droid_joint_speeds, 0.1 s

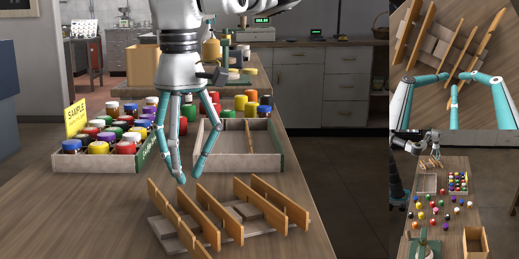R joints 71 14 -87 96 71 -91 55, 531 68 85, -1 -1 -100, 90 45 -1, 23, tips 0 -18 200, 15 9 199, -15 9 200. Torso joints 461. Base. Camera 404 735 351, 15 -95 -27, -99 -15 -3

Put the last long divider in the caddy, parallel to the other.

[-0.01, -0.23, -0.03, -0.32, 0.00, 0.06, -0.16, 0.87, 0.000, 0.000, 0.000, 0.000, 0.000, 0.000, 0.000, 0.000, 0.000, 0.000, 0.000, 0.000, 0.00]
